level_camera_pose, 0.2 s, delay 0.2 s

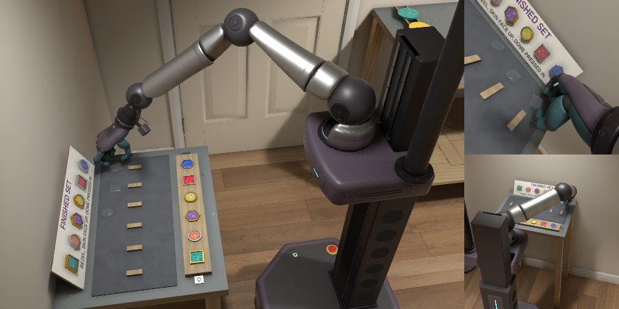R -365 1053 1039, 0 100 0, -89 0 -46, 21, tips 16 22 107, 17 72 108, 7 44 74, -10 40 66, -21 39 59. Base. Camera 1917, -1 70 71, 100 1 0
R409763510500600500411500454021t500500500i500500500m500500500r500500500l500500500 B500500500

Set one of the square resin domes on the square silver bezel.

R409763509500600500411500454021r500500499l500500499
